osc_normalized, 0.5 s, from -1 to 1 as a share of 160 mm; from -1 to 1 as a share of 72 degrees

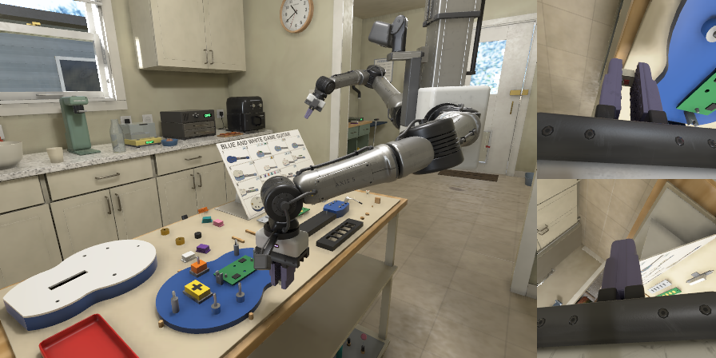R 481 -367 332, 53 0 -85, -85 0 -53, 0. L 538 658 77, 0 0 -100, 90 -43 0, 13. Base. Camera 495 1183 436, 12 -96 -27, -99 -12 -3

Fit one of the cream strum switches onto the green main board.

[0.000, 0.000, 0.000, 0.000, 0.000, 0.000, 1.00, 0.000, 0.000, 0.000, 0.000, 0.000, 0.000, 1.00, 0.063, -0.039, -0.124]
